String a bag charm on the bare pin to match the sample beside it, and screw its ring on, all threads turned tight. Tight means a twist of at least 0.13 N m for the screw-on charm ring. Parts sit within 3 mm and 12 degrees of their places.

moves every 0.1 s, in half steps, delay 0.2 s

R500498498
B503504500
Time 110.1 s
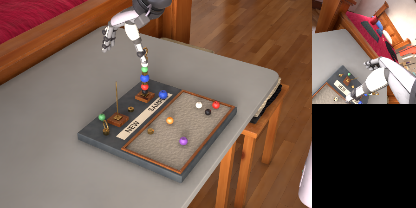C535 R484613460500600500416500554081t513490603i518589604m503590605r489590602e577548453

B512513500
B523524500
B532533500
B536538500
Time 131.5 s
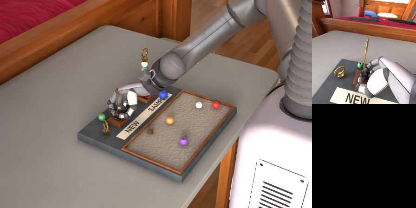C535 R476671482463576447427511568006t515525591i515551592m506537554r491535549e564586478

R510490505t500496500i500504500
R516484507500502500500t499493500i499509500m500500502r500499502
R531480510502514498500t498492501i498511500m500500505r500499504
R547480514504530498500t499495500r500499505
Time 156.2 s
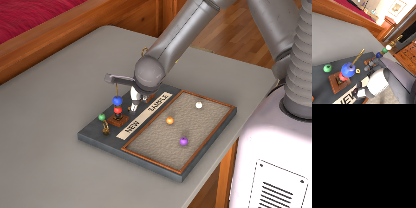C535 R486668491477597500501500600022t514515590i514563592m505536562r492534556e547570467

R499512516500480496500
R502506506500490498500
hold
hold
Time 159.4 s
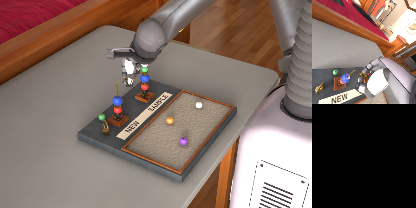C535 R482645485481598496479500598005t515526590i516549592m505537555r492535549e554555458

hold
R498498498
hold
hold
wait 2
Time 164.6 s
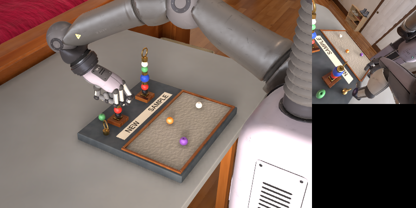C535 R475653470507599511586500450023t514515590i514564592m505537562r492534556e516586453

R480526529500600502500e508590531
R480528531500600502500e512576521
R480528531500598504500
R478530532500596504500
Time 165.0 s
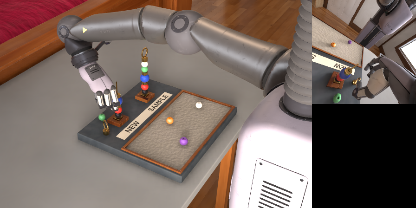C535 R471658475511599505542500409023t514515590i514564592m505537562r492534556e517602459

R475532534500596502500
R475534534500592502500
R478532532502580502500e545520537
R482530527502564502500e546520535
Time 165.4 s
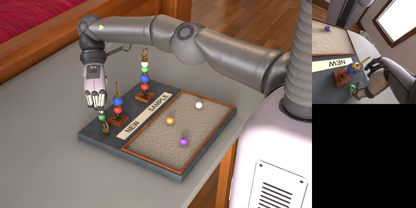C535 R467664481510599498484500401023t514515590i514564592m505537562r492534556e522608463

R487522517502544502500e536518525
R493514510502526502500e523510518
R496508502
R500504500500504502500
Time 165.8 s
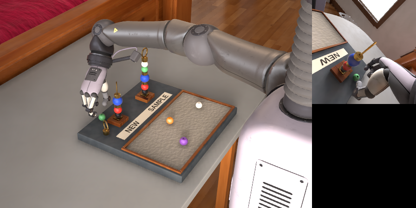C535 R465669485508600496454500411023t514515590i514564592m505537562r492534556e528611468

R500500498
hold
hold
R504508496t500504500i500496500
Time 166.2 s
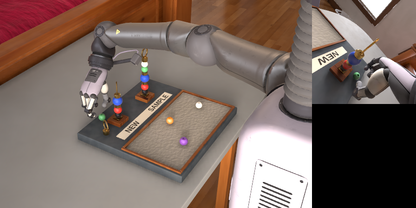C535 R465669486507600495453500412023t514515590i514564592m505537562r492534556e529612468

R508520495502498498500t500505500i500495500
R510528495i500495500
R506526494t500503500i500495500
R502516496i501495500
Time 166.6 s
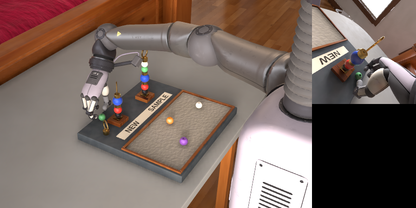C535 R466672485508600496453500412016t514519590i514559592m505537562r492534556e530613469

Rt501502500i501495500
Rt501502500i501495500
Rt500503500i500495500
R502498498t500504500i500495500
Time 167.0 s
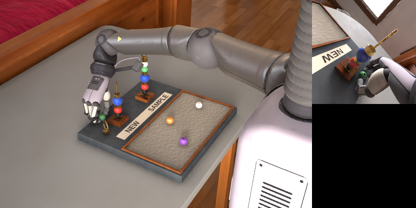C535 R466675485508600496453501412010t514522591i515553592m505537562r492534556e530614469

Rt500500499i500499500
Rt500501499i500498498r500500499
R500496498t500503498i501496497m500500497r500500497
R500490498
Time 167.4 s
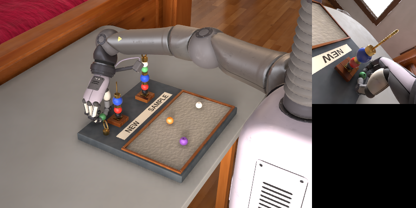C535 R466675485508600496453501412009t514523590i515551592m505537562r492534555e530614469

R500480498t501504499i501496499
R502468498t500503499m500500497r500500498
R504456498r500500498
R506436500m500500497r500500498
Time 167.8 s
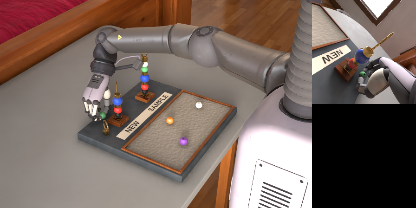C535 R466672485508600496454501411007t515525590i515551592m505537558r492534552e531612470

R510418501
R514400503i500495498m500500498r500501498
R520394503
R526406500
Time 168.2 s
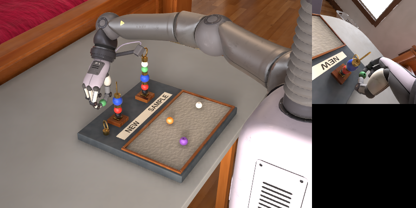C535 R468659486508600497454501411006t515525590i515551592m505537555r492534550e535605472

R529424494
R525450490
R519468491
R513484493
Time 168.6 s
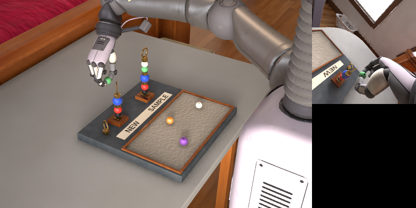C535 R472645485508600497453501412006t515525590i515551592m505537555r492535549e542598475

hold
hold
hold
R507500492
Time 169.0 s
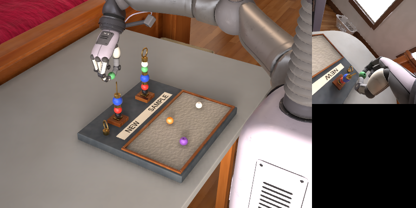C535 R474643485508600496453501412006t515525590i515551592m505537555r492535549e544596476

R515500489
R517500489
R515500491
R509502493
R504508494
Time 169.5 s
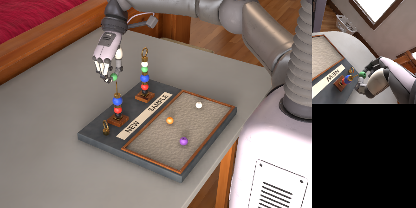C535 R476643484508600496453501412006t515525590i515551592m505537555r492535549e548596477

R500520498
R500534498
R500540498
R500540498
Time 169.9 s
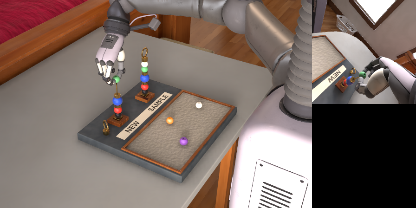C535 R476646483508600496453501412006t515525590i515551592m505537555r492535549e548597477

R500530498
R500518498
hold
hold
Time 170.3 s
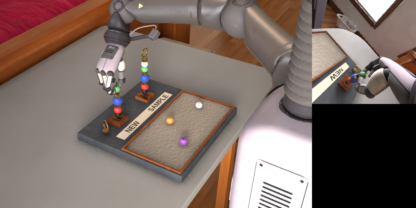C535 R476653483508600496453501412006t515525590i515551592m505537555r492535549e548600478

hold
Rt500502499i501496498r500501499
R498498498t500501500i500499500r500500499
R496498500t500499500i500501500r500499500
R494496500t500498500i500502500r500499501
R494488502t500496501i500503500r500500501
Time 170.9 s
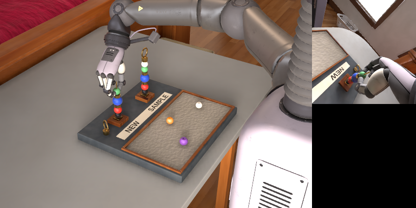C535 R476653483508600496453501411007t515524591i515552593m505537555r492535548e547600478

R496476502t499495501i499504500
R504456502500498500500t499492499i499510499m500500503r500500503
R518440503498496498500t499495499m500500505r500499504
R550432506496490494500m500500505r500499504
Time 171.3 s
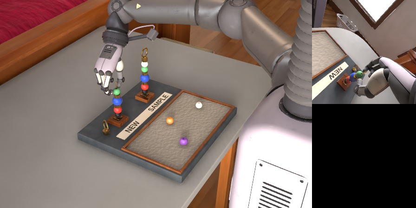C535 R475650484508600496454501411016t514518591i514557592m505537555r492535550e546599477

R582434506497484490500m500500504r500500503
R608458508495480488500m500500503r500500502
R619486513495478486500
R621520519493476483500r500500501
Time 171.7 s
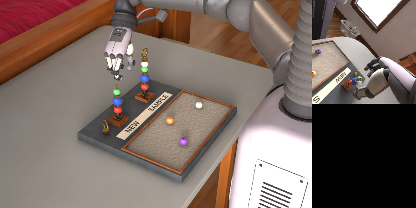C535 R490639485514599495463501407022t513516590i514563591m505537562r492534555e554594479

R617544525493472481500
R606566530493472479500
R598580533495472480500
R590594537497474482500
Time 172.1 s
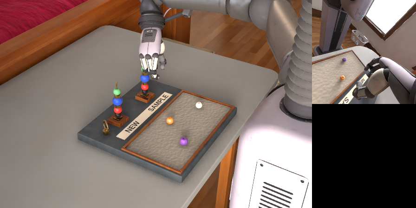C535 R508645489524597494476500403022t513516590i514563591m505537562r492534555e565597480

R583598538497476484500
R570590535499482488500
R554576528499486490500
R537552519
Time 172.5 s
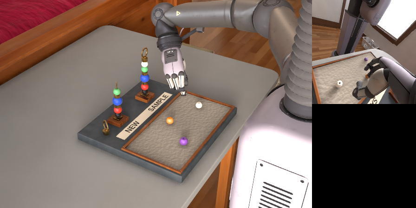C535 R524662496534594496490499400022t513516590i514563591m505537562r492534555e566603481

R523530512500494496500
R512512505
hold
R500500498502500500500
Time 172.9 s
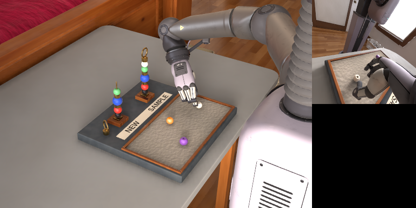C535 R529669499537593497495499400022t513516590i514563591m505537562r492534555e565605481

hold
hold
R504508498t500504500i500496500
R508520499t500505500i500495500
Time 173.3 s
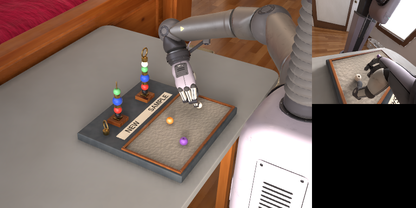C535 R529670499537593498495500400022t513516590i514563591m505537562r492534555e566605481

R510528499t501504500i501495500
R508526499t501503500i501495500
Ri501495500
R500506498t500502500i500495500
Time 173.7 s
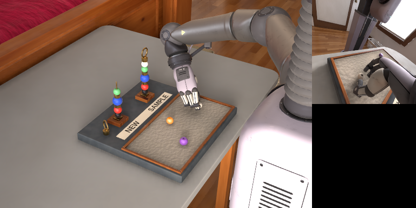C535 R531674499537593498495500400014t514520590i515557591m505537562r492534555e566607481

R500500498t500502500i500495500
Rt500503500i500495500
Rt500504500i500495500
Rt500500499i500499499
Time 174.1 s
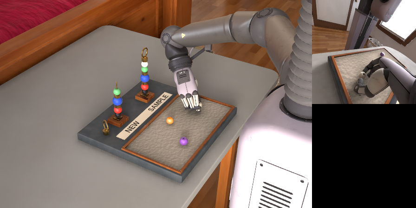C535 R531675499537593498495500400009t514523591i515551592m505537562r492534555e565607481

Rt500502499i500497498m500500499r500500499
R500498498t500503498m500500497r500500497
R500490498t501504499i501496499
R498480498m500500497
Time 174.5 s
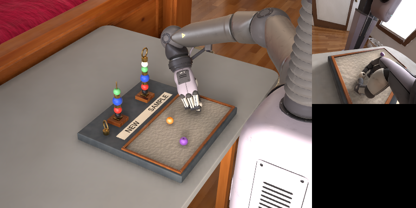C535 R531675499537593498495500400007t514524590i515551591m505537561r492534554e566607481

R490466497t500503499i501495498m500500497r500500498
R478456498500504500500r500500498
R460436497500512500500m500500497r500500498
R444420494500520498500
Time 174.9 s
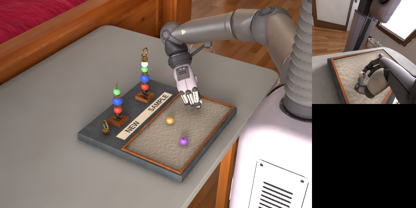C535 R530670499537593498494500400007t515525591i515550592m505537557r492534551e566605481

R429406489500528500500m500500498r500501498
R417402484500536500500
R407406479500542500500e463480491
R400414475500546500500
